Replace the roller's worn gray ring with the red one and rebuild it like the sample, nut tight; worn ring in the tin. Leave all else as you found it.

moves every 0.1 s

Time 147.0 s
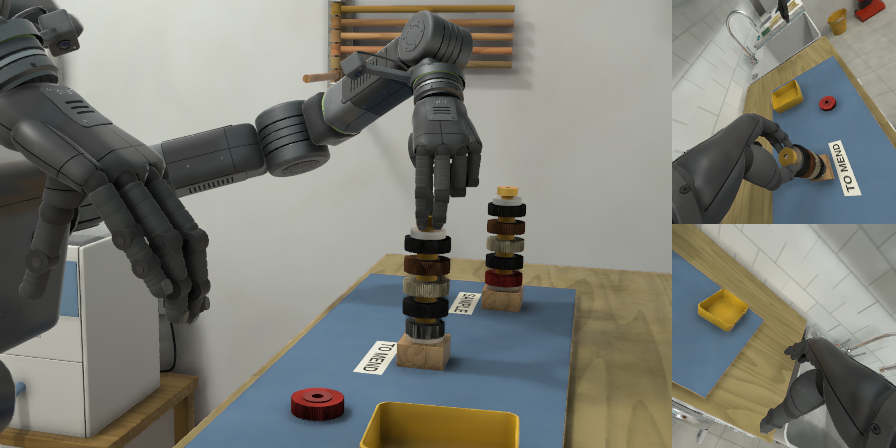C511 R461541395500600500596500473096t515488623i521606624m504606625r487607622l472604602e361509391 L526547507500600500492500600022t514472624i524435625m506434625r490460565l479461558e482531583

L499498501500453500500t503481494i499510497m500508497r500500497l501500497e489487529
L498498501500448500500t504480494i498512497m500510497r500500497l501500498
L498498501499448500500t504478493i498514496m499511496r500500497l500500498
L499498500499447500500t505475491i497515495m499512495r500500497l500500498
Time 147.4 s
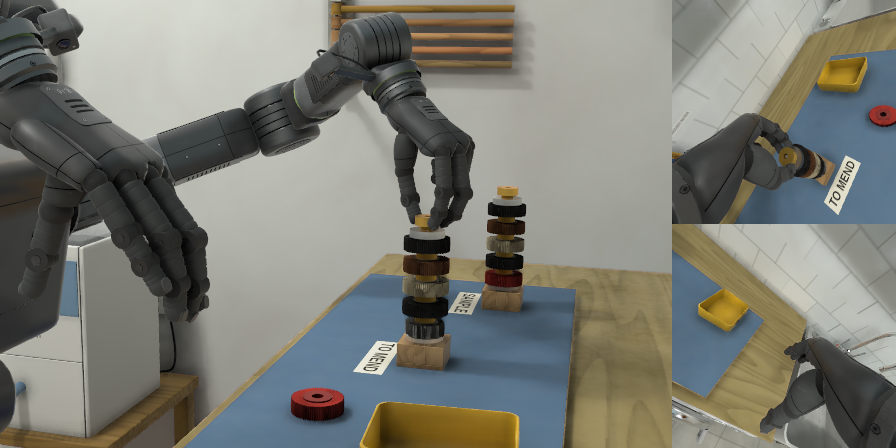C511 R461541395500600500596500473096t515488623i521606624m504606625r487607622l472604602e361509391 L525547507500600500425500566021t514471624i524435625m506435625r490460561l479460556e478525592

L499499500500446500500t505473490i498515495m499512495r500500497l500500498
L499499500500444500500m500512495r500499497l500499498e496473472
L500498500500442500500l500499498
L500498500500441500500
